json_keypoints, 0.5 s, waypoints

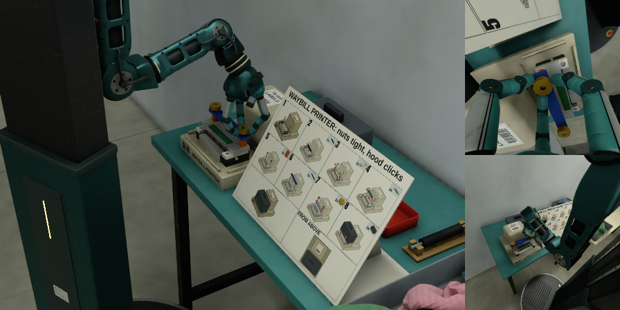R 324 -146 135, 0 0 -100, -27 96 0, 30, tips 0 -23 152, 21 12 152, -20 11 152. Base. Camera -843 -955 994, 68 49 -55, 59 -81 0
{"arm": {"points": [323.6, -146.3, 255.1, 330.4, -170.1, 135.1, 317.1, -121.9, 135.2], "thumb": [0.0, -23.4, 151.8], "index": [20.7, 12.0, 151.9], "middle": [-19.5, 11.3, 151.5]}, "base": [0.0, 0.0, 0.000]}

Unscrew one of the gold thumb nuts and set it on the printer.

{"arm": {"points": [324.1, -147.2, 255.0, 313.2, -165.6, 134.9, 335.1, -127.6, 135.1], "thumb": [0.0, -19.6, 152.8], "index": [18.5, 10.6, 152.9], "middle": [-17.1, 9.8, 152.6]}}
